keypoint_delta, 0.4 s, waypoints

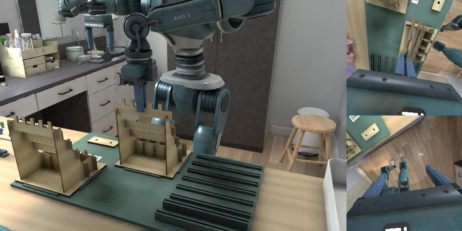R -283 175 1149, 0 100 0, -79 0 61, 110. L -89 273 741, 0 100 0, 38 0 93, 4. Base. Camera 487, 0 38 93, 100 1 0

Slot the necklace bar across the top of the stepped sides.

R500500500 L500517500499499495502499504 B500500500
